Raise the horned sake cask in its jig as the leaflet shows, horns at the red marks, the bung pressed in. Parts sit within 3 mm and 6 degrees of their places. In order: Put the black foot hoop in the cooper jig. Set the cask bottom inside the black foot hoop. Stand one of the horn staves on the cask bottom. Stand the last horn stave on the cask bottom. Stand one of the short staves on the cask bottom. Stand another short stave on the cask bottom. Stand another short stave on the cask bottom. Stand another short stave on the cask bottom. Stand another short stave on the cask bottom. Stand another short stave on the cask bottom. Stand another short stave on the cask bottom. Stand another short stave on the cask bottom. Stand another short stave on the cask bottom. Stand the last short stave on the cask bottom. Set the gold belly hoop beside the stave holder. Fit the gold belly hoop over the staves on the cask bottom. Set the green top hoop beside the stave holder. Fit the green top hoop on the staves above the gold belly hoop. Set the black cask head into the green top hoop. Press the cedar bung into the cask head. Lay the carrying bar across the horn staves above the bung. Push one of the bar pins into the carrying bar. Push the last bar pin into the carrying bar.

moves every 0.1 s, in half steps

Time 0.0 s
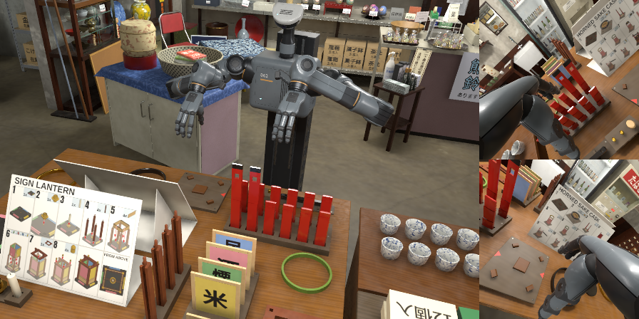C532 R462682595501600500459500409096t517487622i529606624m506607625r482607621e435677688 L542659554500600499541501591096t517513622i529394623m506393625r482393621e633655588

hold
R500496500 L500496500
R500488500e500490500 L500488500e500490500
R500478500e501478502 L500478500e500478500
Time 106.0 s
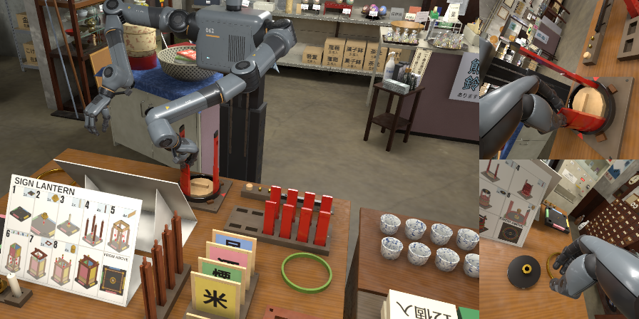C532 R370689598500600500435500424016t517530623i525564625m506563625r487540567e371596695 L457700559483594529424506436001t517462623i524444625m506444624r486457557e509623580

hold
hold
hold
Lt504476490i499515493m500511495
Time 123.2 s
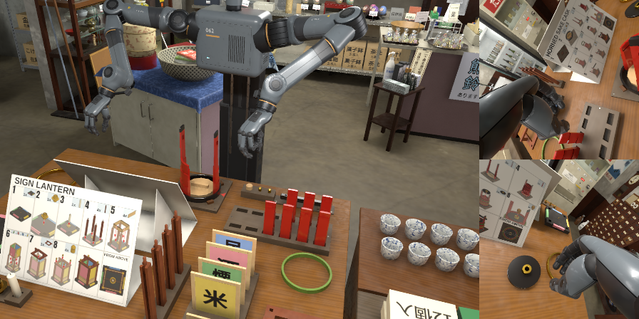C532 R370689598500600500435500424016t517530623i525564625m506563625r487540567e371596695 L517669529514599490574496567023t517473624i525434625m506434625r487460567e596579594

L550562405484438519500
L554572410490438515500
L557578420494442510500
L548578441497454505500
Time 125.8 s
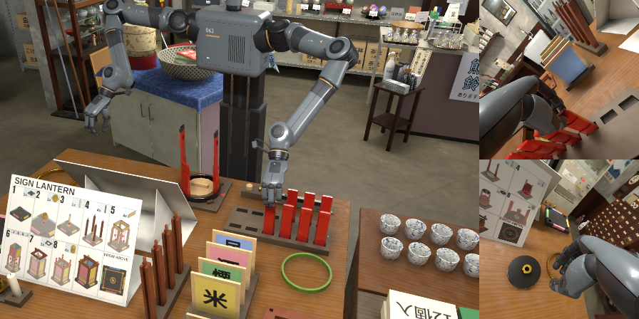C532 R370689598500600500435500424016t517530623i525564625m506563625r487540567e371596695 L531701507510599490528507596005t516465624i524443625m506442625r487460567e589601583

Lt500501500i500501500m500502500
Lt502489496i500505498m500504498r500500499
Lt503478491i499510495m500509495r500500497
Lt504469485i499515493m500512492
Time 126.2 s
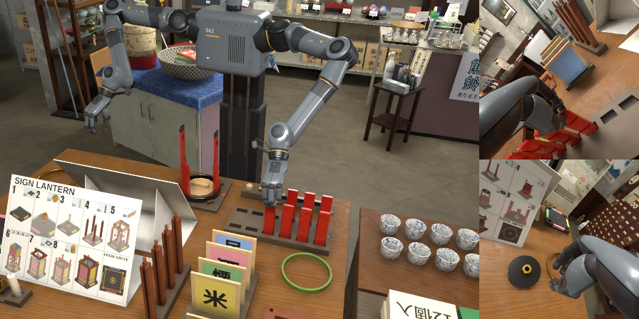C532 R370689598500600500435500424016t517530623i525564625m506563625r487540567e371596695 L531701507510599490528507596002t517463623i524444625m506444624r487460565e589601583

Lt504471486m500512493r500500497
Li499516493m500513493r500500497
Lt504472487r500500497
Lr500500497
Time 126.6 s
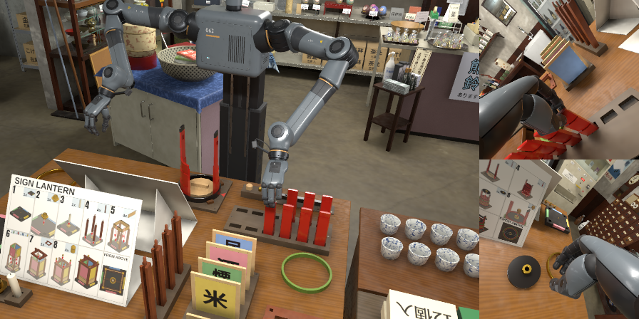C532 R370689598500600500435500424016t517530623i525564625m506563625r487540567e371596695 L531701507510599490528507596002t516462623i524444624m506444624r487460561e589601583

hold
Lr500499497
hold
L500498500
L500492500r500499498
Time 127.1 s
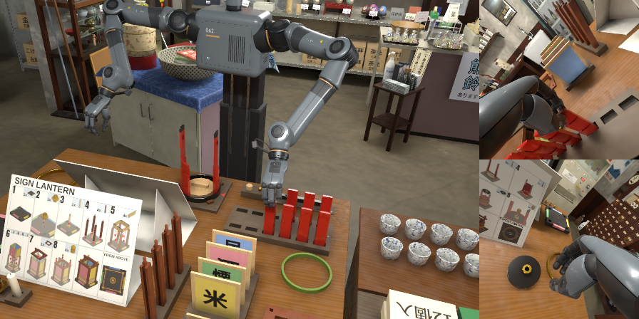C532 R370689598500600500435500424016t517530623i525564625m506563625r487540567e371596695 L531701507510599490528507596002t516462623i524444624m506444624r487459558e589601583

L500484500
L499472502
L495460505500504500500e504470505
L483448513499518496500e507464509
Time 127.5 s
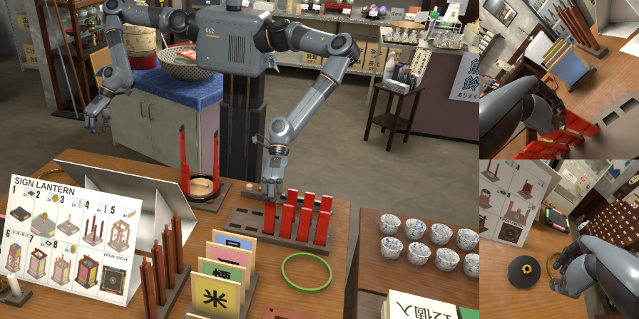C532 R370689598500600500435500424016t517530623i525564625m506563625r487540567e371597695 L531695508509599490529507595002t516462623i524444624m506444624r487458556e590597584

L467440522502534491500
L448442535506550484500
L433450544508560475500
L426462546511562472500
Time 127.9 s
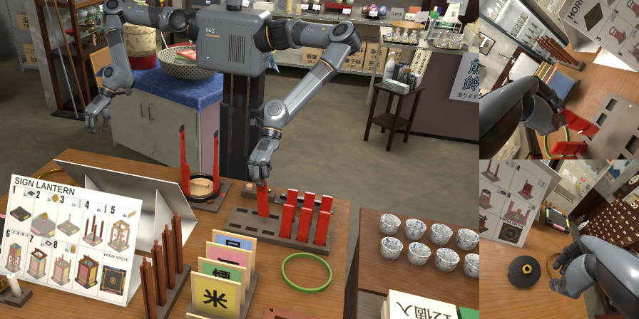C532 R370689598500600500435500424016t517530623i525564625m506563625r487540567e371596695 L521683515517598488560499580002t516462623i524444624m506444624r487458556e590588584

L422474547517562472500
L425484544521562478500
L429490543524562483500e432462471
L434494539524564489500
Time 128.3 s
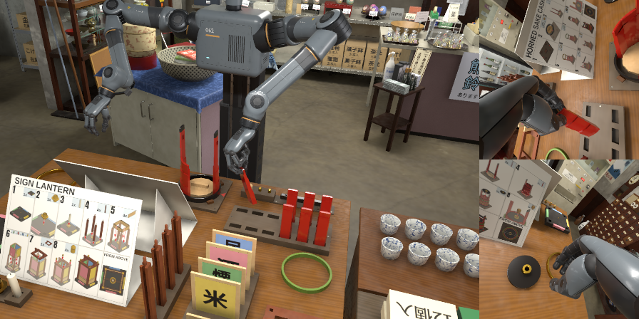C532 R370689598500600500435500424016t517530623i525564625m506563625r487540567e371596695 L505679524529595490588478543001t516462623i524444624m506444624r487458556e577579578

L440498538525564493500
L443498535525564499500
L446502536524566506500
L449504533523566508500
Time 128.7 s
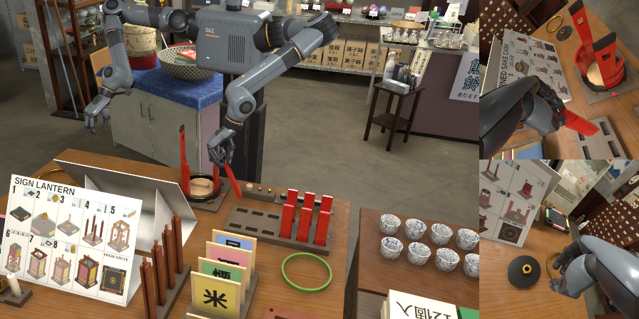C532 R370689598500600500435500424016t517530623i525564625m506563625r487540567e371596695 L492679532526596493596473493001t516462623i524444624m506444624r487458556e567581573

L454506529522566511500
L460508528520566513500e461552480
L462508527518566514500
L461506525515566517500
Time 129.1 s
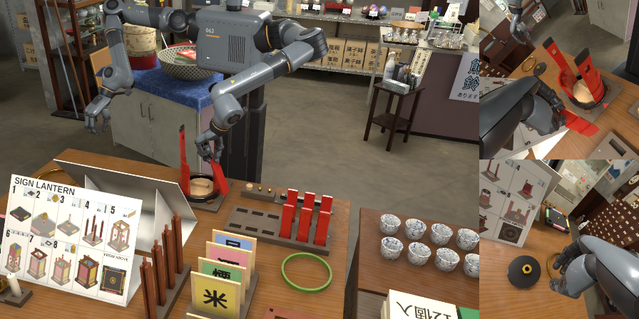C532 R370689598500600500435500424016t517530623i525564625m506563625r487540567e371596695 L483680539515599497582485444001t516462623i524444624m506444624r487458556e559592569

L465508522513566517500
L469510521513566517500e442544491
L469512521511566518500e436538495
L468512519507566517500e433534498
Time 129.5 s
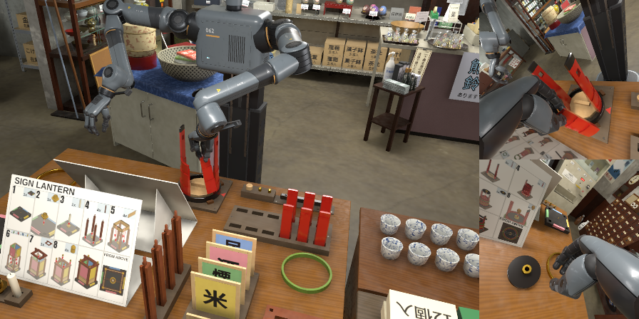C532 R370689598500600500435500424016t517530623i525564625m506563625r487540567e371596695 L475682544502600502545501411001t516462623i524444624m506444624r487458556e547602567

L470512521507566517500e432530502
L472510520505566517500
L474514518502566516500
L480520516501560512500
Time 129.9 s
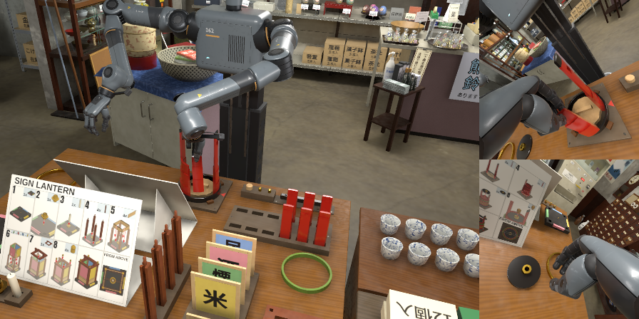C532 R370689598500600500435500424016t517530623i525564625m506563625r487540567e371596695 L468685548492599508496507400001t516462623i524444624m506444624r487458556e533609568

L485524513500550506500
L491524507499530502500t505473488i499517493m500513494r500499500
L497520503
hold
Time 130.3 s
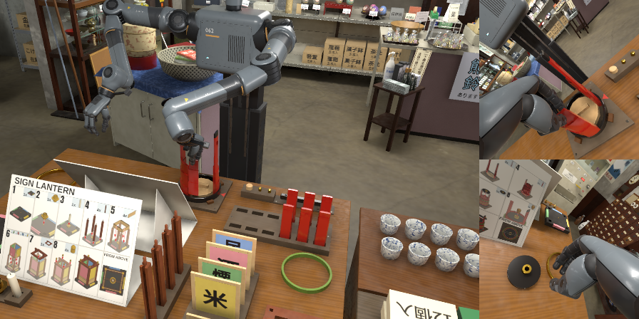C532 R370689598500600500435500424016t517530623i525564625m506563625r487540567e371596695 L466690550491599510472507404002t516462623i524444625m506444624r486457556e525613571

L502502499
hold
L500500500
hold
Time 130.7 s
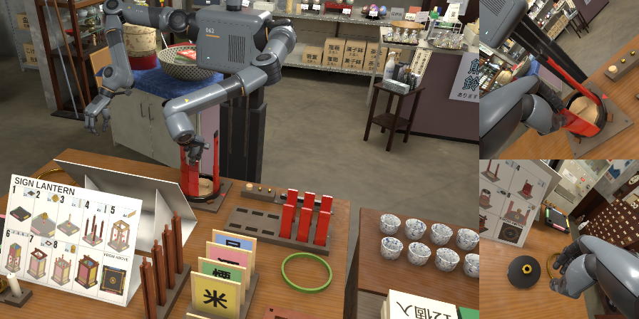C532 R370689598500600500435500424016t517530623i525564625m506563625r487540567e371596695 L466690550491599510472507404002t517462623i524444625m506444624r486457556e526613571

hold
L501502502
L500504506
L500504508500502500500
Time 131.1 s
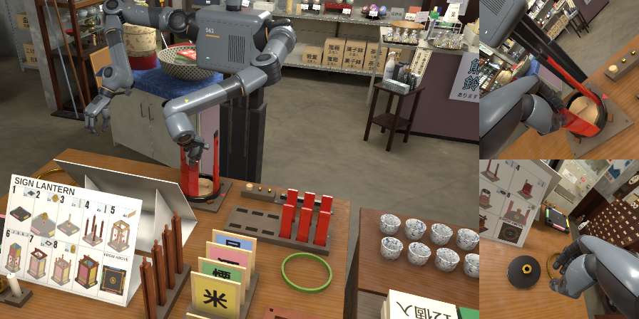C532 R370689598500600500435500424016t517530623i525564625m506563625r487540567e371596695 L466691551491599510472507404002t517462623i524444625m506444624r486457556e526614571

L498504509
L498506509
L498506509e496494499
L498506509e496494499
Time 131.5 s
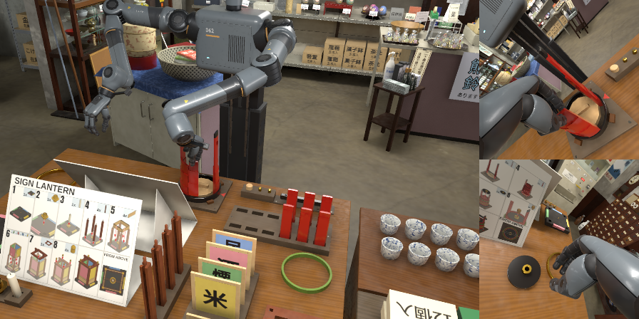C532 R370689598500600500435500424016t517530623i525564625m506563625r487540567e371596695 L466692552491599510472507404002t517462623i524444625m506444624r486457556e526613571

L498504509500502500500e500500500
L498504509
L498504507
L498506507
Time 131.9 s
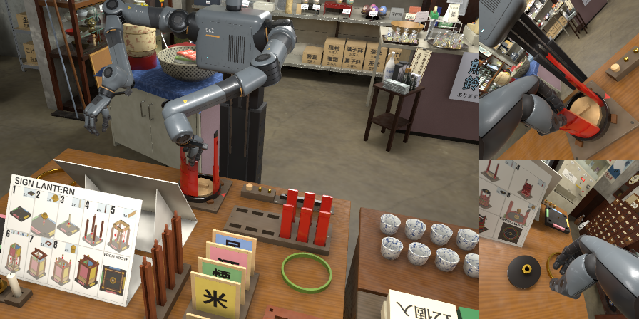C532 R370689598500600500435500424016t517530623i525564625m506563625r487540567e371596695 L465693554491599510471507405002t517462623i524444625m506444624r486457556e525614571

L499508504
L501508502
L501510502
L501510502
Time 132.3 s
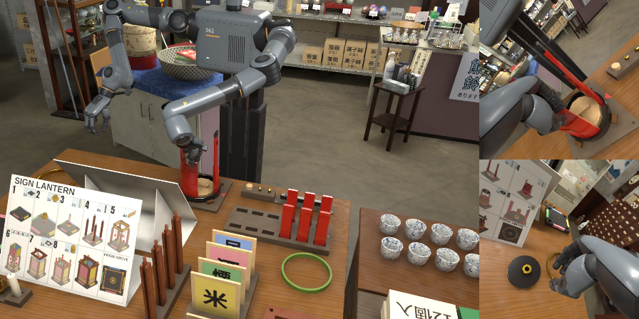C532 R370689598500600500435500424016t517530623i525564625m506563625r487540567e371596695 L465695555491599510471507405002t517462623i524444625m506444624r486457556e525615571

L500510500
L500510500
L500510500
L500510500
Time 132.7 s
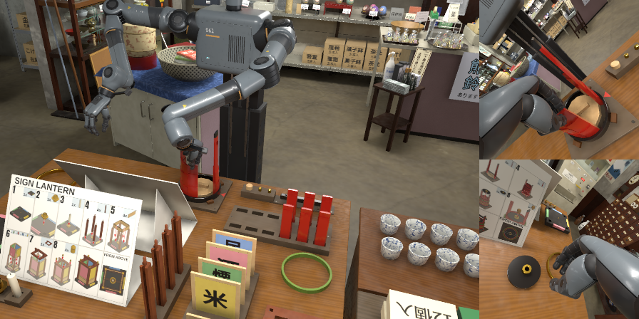C532 R370689598500600500435500424016t517530623i525564625m506563625r487540567e371596695 L465698555491599510471507405002t517462623i524444625m506444624r486457556e524616572

L500510500
L500510500
L500510500
L500510500
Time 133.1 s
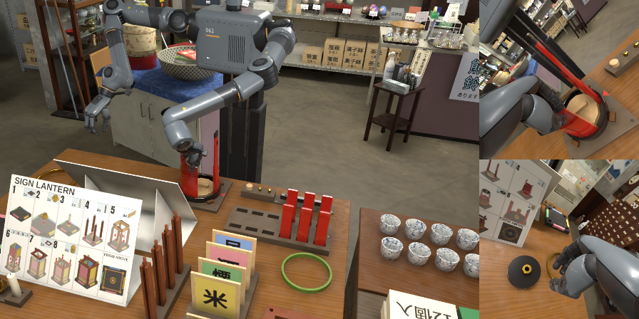C532 R370689598500600500435500424016t517530623i525564625m506563625r487540567e371596695 L465700555491599510471507405001t517462623i524444625m506444624r486457556e523618572

L500500500
hold
hold
L502500499
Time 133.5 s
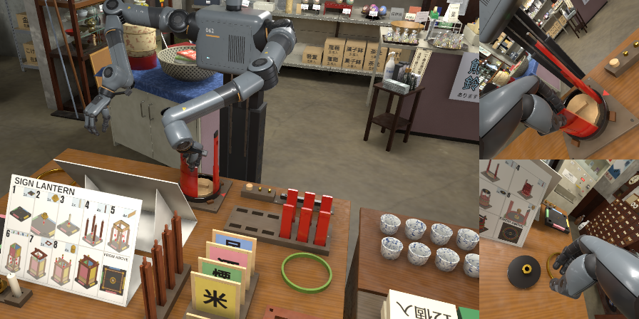C532 R370689598500600500435500424016t517530623i525564625m506563625r487540567e371596695 L465700555491599510471507405002t517462623i524444625m506444624r486457556e523618572

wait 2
Lt504475489i499516493m500511494
Lt502488496i499507497m500505497
Lt500501500i500499500m500499500
hold
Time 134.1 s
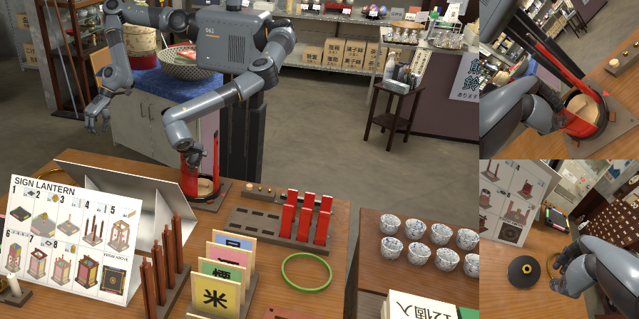C532 R370689598500600500435500424016t517530623i525564625m506563625r487540567e371596695 L465700555491599510471507405003t517463623i524443625m506443624r486457556e524618572

Lt500502500i500498500m500499500
Lt500502500i500498500m500498500
Lt500503500i500496500m500496500
Lt500505500i500495500m500495500r500502504
